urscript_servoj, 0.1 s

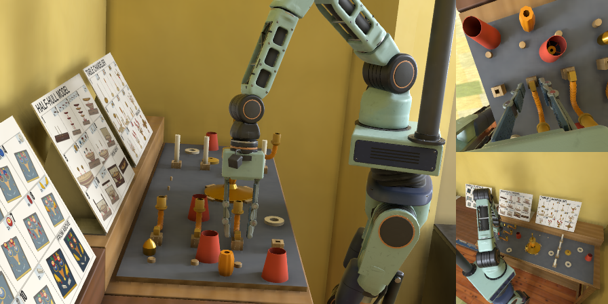R joints -44 45 4 111 13 20 110, 322 376 860, -4 15 -99, 96 27 0, 38. Torso joints 439. Base. Camera 8 1759 1418, 24 -94 -26, -96 -26 6
servoj([-0.7718, 0.7897, 0.0778, 1.9368, 0.2220, 0.3446, 1.9197])
rq_move(185)
set_torso([0.439])
set_base([0.000, 0.000, 0.0000])

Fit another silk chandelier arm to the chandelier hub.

rq_move(242)
